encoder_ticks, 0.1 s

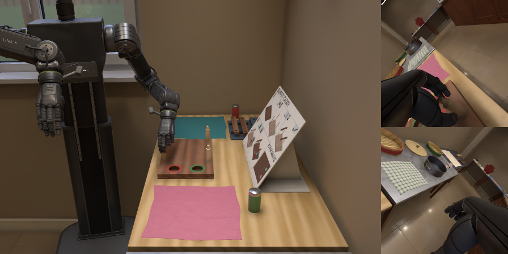R joints 109 15 -110 93 69 -67 86, 571 13 328, 0 0 -100, 100 0 0, 81, tips 13 -10 103, 18 89 104, 3 90 105, -11 90 102, -24 88 86. L joints -46 14 29 131 51 -56 -34, 261 328 78, 7 -1 -100, -96 29 -7, 28, tips 13 -19 105, 20 -60 106, 5 -60 105, -9 -34 54, -18 -33 50. Torso joints 826. Base. Camera 1558 217 700, -91 15 -38, 18 98 -2
3285,2216,794,3106,2838,1282,3021,81,13,-10,103,18,89,104,3,90,105,-11,90,102,-24,88,86,1521,2209,2378,3542,2630,1413,1659,28,13,-19,105,20,-60,106,5,-60,105,-9,-34,54,-18,-33,50,826,0,0,2048

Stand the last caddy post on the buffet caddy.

3285,2216,794,3106,2838,1282,3022,81,13,-10,103,18,89,104,3,90,105,-11,90,102,-24,88,86,1494,2210,2441,3614,2644,1369,1723,32,13,-17,105,20,-62,106,5,-61,105,-9,-34,55,-18,-33,50,826,0,0,2048
